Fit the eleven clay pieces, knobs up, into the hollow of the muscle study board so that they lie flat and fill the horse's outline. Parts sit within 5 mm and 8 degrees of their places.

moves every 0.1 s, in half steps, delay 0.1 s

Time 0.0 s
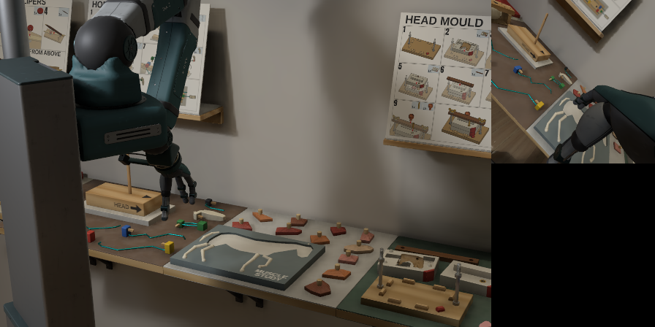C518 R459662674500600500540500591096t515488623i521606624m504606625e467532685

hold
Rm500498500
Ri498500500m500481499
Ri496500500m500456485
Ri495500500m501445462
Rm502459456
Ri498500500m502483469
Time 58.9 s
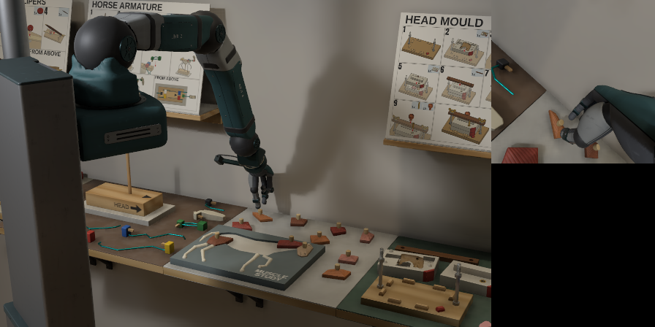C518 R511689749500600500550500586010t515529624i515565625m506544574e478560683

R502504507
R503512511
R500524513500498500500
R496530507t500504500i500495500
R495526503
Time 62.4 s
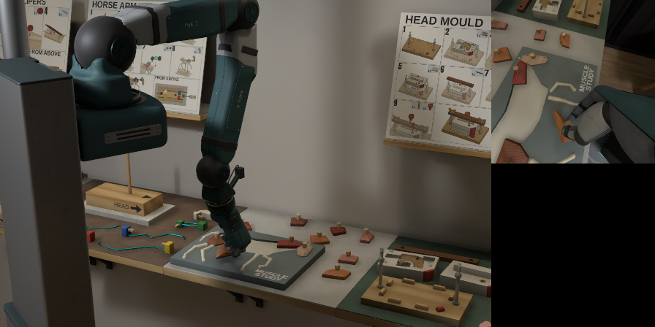C518 R490690672480575563555562444002t515534624i516558625m506544568e497547668

R499506502
R500500508500498500500
R498500514500496500500
R497500516500494500500
R496502513500494500500
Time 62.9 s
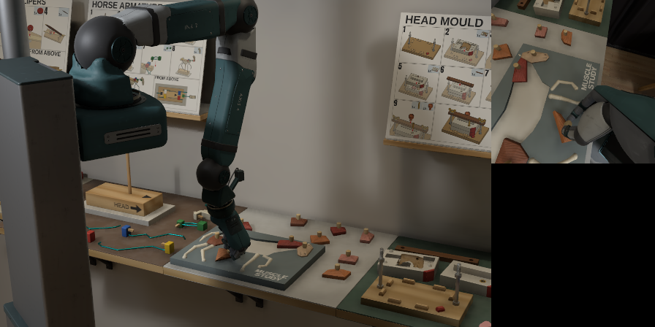C518 R490690674479575562557561445002t515534624i516558625m506544568e496548669

R496502511t501502500
R498502508500498500500t500501500i500499500
R499500504t500499500i500501500
R498498501t500497500i500503500
R499496502t500496500i500504500
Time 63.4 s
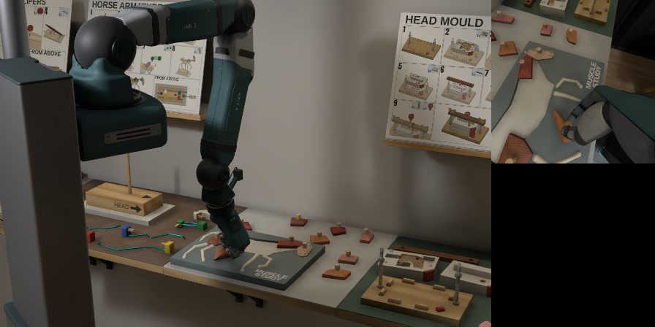C518 R489691676478575562558561446004t515532624i516559625m506544568e494548670

R499490502
R500482500500498500500t500499500i499505500m500500502
R500470500500496500500m500499503
R500464500499490496500m500499504
R502472499499470489500t500499500m500499503
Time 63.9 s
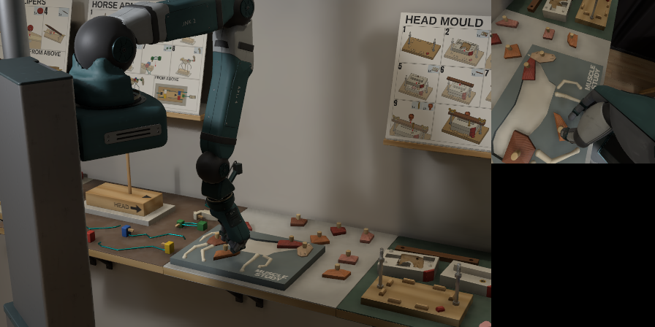C518 R489685676476576561560561448009t515530624i515564625m506543571e494542670

R504484501498448479500m500500502
R506494502497428470500m500501502
R506496502493414462500
R501496502490408457500
R499496504487406454500
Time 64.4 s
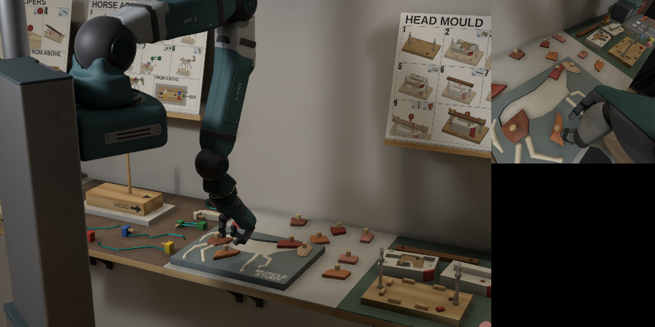C518 R490683675466587537593537497011t515529624i515565625m506544574e496542668

R496498505484404451500
R496498505482406449500
R494498505482414450500
R493498502482426455500
R493500502488450469500
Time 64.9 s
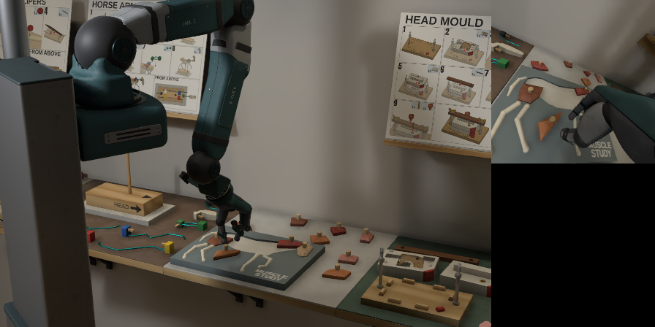C518 R491683675489599505580506560011t515529624i515565625m506544574e494545670

R496502501495474484500
R498506499498490493500
R498508499
hold
R499504502
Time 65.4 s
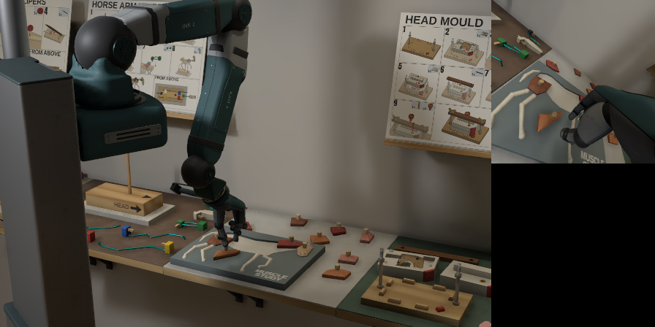C518 R490684675500600500568500574011t515529624i515565625m506544574e493548672

hold
hold
hold
R495504509500496500500
R492510520500494500500
R486522531500490500500
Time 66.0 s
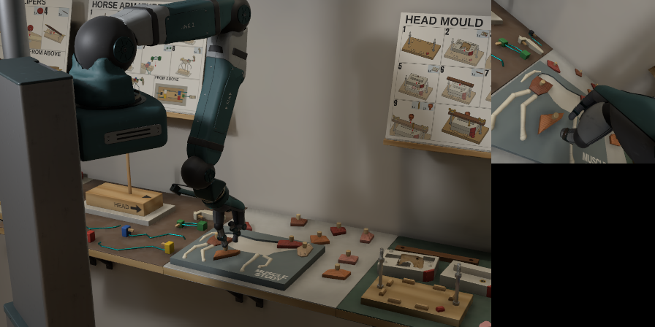C518 R489685677500600500566500575011t515529624i515565625m506544574e491549673

R483530535500488500500t500504500i500495500
R488528526
R495516511i501494500
R498508501t500503501
hold
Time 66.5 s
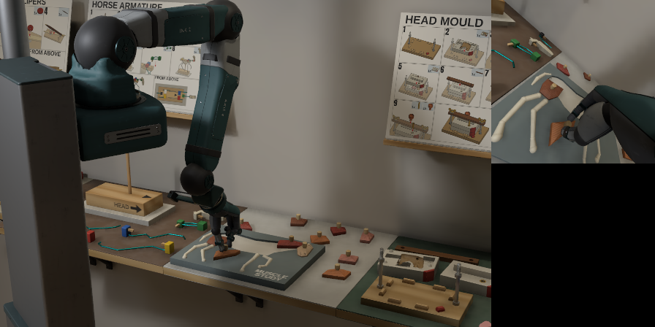C518 R487691682500600500562500578004t515533624i516559626m506544574e488553676

Rt500499500
Rt500502499i500495499m500500499
Rm500500497
R500498500t500504499i500495499
R500492500t500505499m500500497
R500486500m500500497
